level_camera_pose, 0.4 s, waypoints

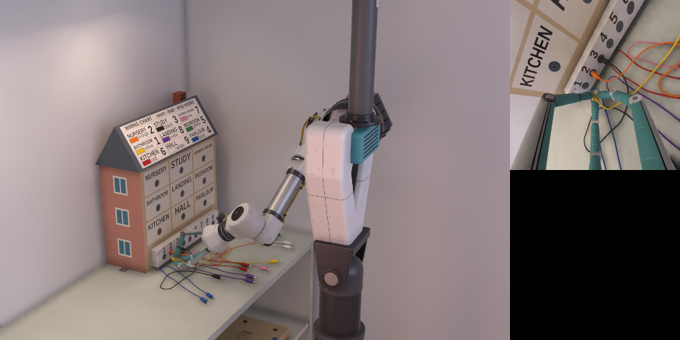R -237 974 1987, -72 59 37, 53 81 -27, 8, tips 0 -11 197, 8 5 199, -9 5 199. Base. Camera 1011, 0 33 94, 100 1 0
R441744747428559537553581473008t500500500i500500500m500500500 B500500500

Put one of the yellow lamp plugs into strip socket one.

R438744748431563535556578471008t500505498i478494491m521493491
